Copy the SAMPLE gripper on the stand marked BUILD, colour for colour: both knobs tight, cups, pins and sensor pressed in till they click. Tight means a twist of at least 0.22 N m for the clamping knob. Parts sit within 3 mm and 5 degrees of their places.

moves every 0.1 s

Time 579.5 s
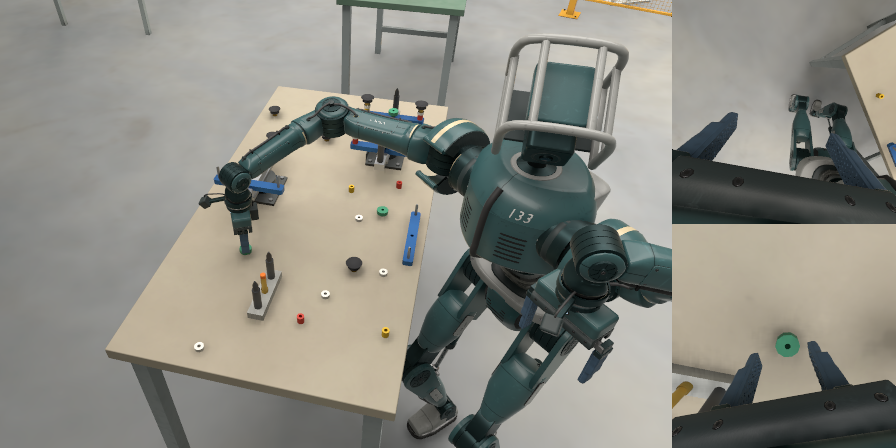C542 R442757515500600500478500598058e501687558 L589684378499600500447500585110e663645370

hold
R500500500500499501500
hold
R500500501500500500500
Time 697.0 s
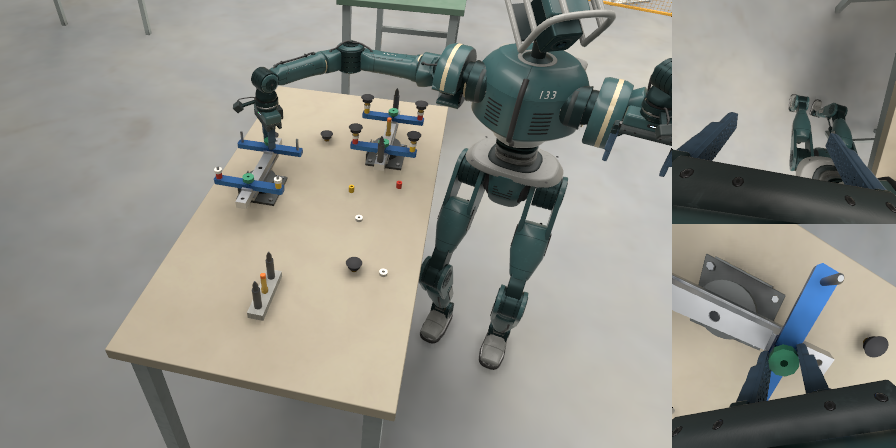C542 R452741609499600500461499592032e514689651 L671684503499600499413500548110e740643531

R500500500500548500500
R500500500499553500500
R500500500499553501500
R500500500499553501500
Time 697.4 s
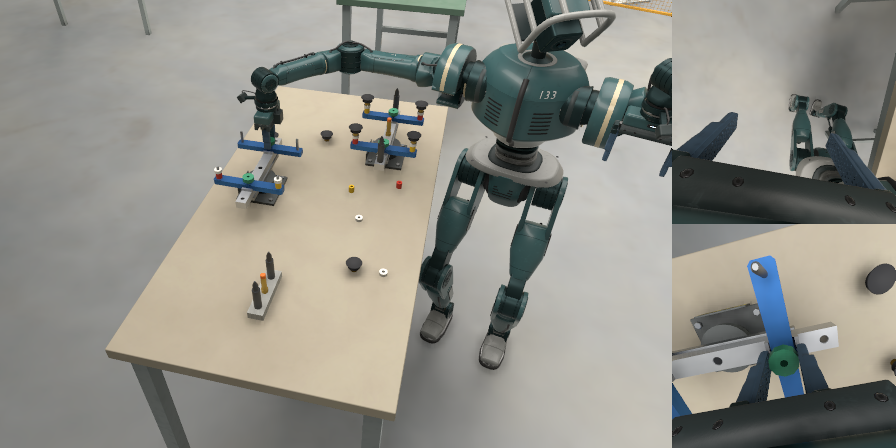C542 R452741609499600501533500595032e514690651 L671684503499600499413500548110e740643531

R500500500499554501500
R499500500499554500500
R499499500499554501500
R499499500499553501500
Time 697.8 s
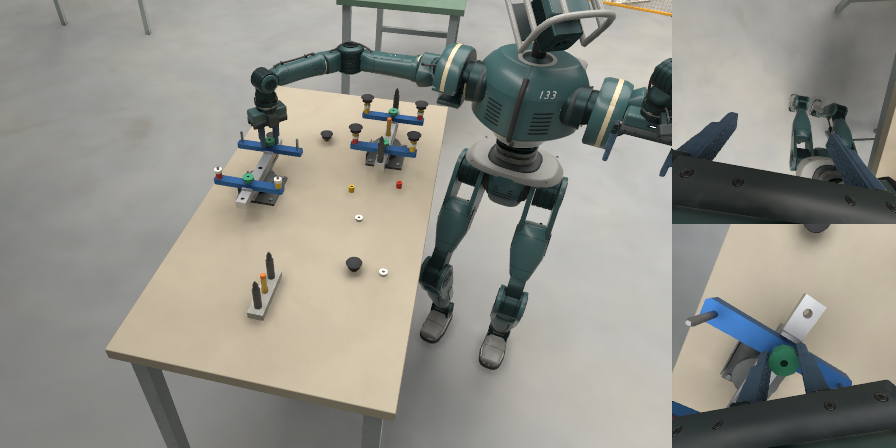C542 R452741609499600501590500544032e514690650 L671684503499600499413500548110e740643531

R499499500499553501500
R499499500499554501500
R499499500499554501500
R499499500500554501500
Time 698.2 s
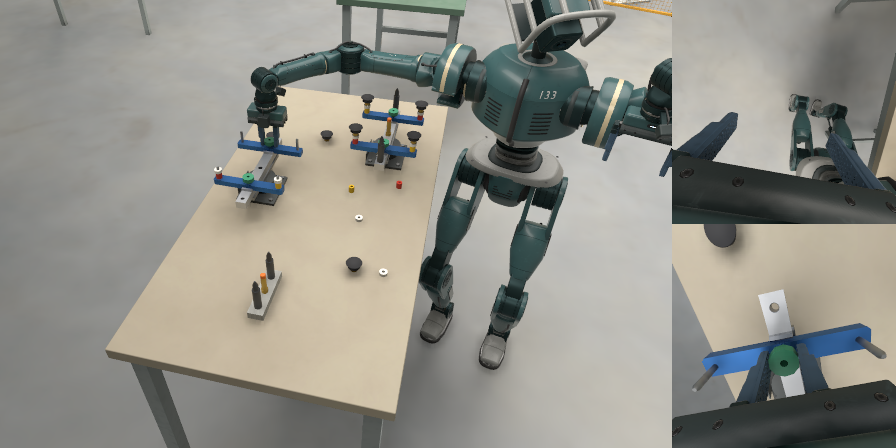C542 R452741609500600500595500468032e514690651 L671684503499600499413500548110e740643531

R499499500500554501500
R499499500500554501500
R499499500500553502500
R499499500500553502500
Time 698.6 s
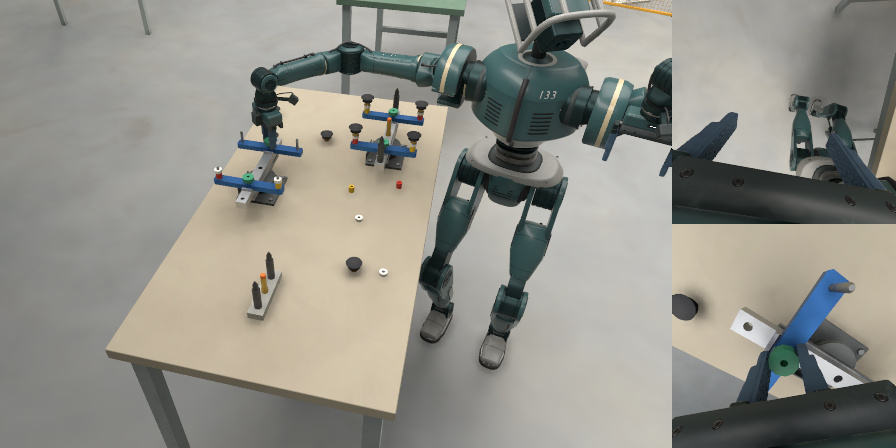C542 R452741609500600501545501411032e514690651 L671684503499600499413500548110e740643531

R499499500500554501500
R499499500499554501500
R499499500499554501500
R499499500499554501500
